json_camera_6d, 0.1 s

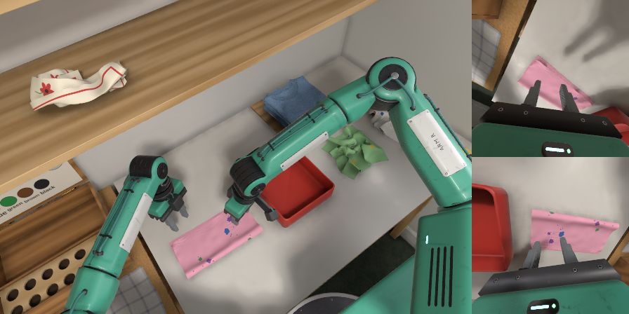R 14 164 928, -8 58 81, -60 62 -50, 40. L -162 181 929, 24 72 65, 47 -68 57, 40. Base. Camera 938, -7 -58 -81
{"right": {"position": [0.014, 0.164, 0.928], "rotation": [0.797, 0.528, -0.295, -0.599, 0.624, -0.502], "gripper": 0.040}, "left": {"position": [-0.162, 0.181, 0.929], "rotation": [-0.849, -0.172, 0.500, 0.470, -0.676, 0.568], "gripper": 0.040}, "base": [0.000, 0.000, 0.000]}

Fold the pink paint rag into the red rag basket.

{"right": {"position": [0.013, 0.189, 0.910], "rotation": [0.745, 0.595, -0.302, -0.664, 0.612, -0.430], "gripper": 0.042}, "left": {"position": [-0.148, 0.174, 0.933], "rotation": [-0.792, -0.281, 0.542, 0.568, -0.664, 0.486], "gripper": 0.040}, "base": [0.000, 0.000, 0.000]}
